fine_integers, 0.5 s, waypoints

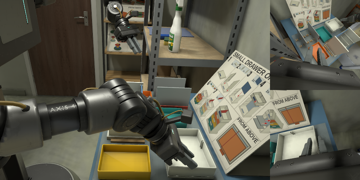R 704 -356 933, 71 -1 -70, -2 -100 0, 21. L 571 127 1083, 52 -51 -69, -70 -71 0, 16. Base. Camera 534 -731 1332, 3 89 -46, 100 -2 4
70350,-35612,93286,28903,-211,12099,2144,57058,12693,108315,24448,-10018,10521,1615,0,0,0

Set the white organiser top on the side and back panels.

72008,-35646,89710,28925,-209,12043,2144,57069,12689,108307,24451,-10018,10519,1615,-5,0,-4
